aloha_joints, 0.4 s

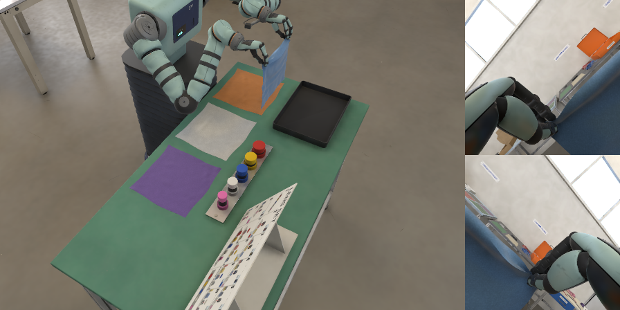R joints 53 25 -33 130 34 -122 90, 514 -83 297, 64 0 -77, 77 0 64, 0, tips 13 28 105, 16 39 104, 4 38 105. L joints 62 49 -44 134 46 -118 110, 513 123 296, 64 0 -77, -77 0 -64, 0, tips 12 -25 104, 18 -35 103, 3 -36 104. Torso joints 255. Base. Camera 982 -1134 1103, -33 56 -76, 87 50 0
[1.084, 0.851, -0.766, 2.347, 0.810, -2.057, 1.915, 0.00, 0.012, -0.025, 0.104, 0.018, -0.035, 0.103, 0.003, -0.036, 0.104, 0.924, 0.436, -0.568, 2.271, 0.587, -2.138, 1.567, 0.00, 0.013, 0.028, 0.105, 0.016, 0.039, 0.104, 0.004, 0.038, 0.105, 0.255, 0.000, 0.000, 0.000]

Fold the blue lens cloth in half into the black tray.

[1.092, 0.870, -0.768, 2.299, 0.781, -1.973, 1.874, 0.00, 0.013, -0.029, 0.102, 0.016, -0.033, 0.102, 0.003, -0.035, 0.103, 0.947, 0.449, -0.579, 2.212, 0.566, -2.072, 1.556, 0.00, 0.013, 0.039, 0.101, 0.016, 0.033, 0.101, 0.004, 0.035, 0.103, 0.255, 0.000, 0.000, 0.000]
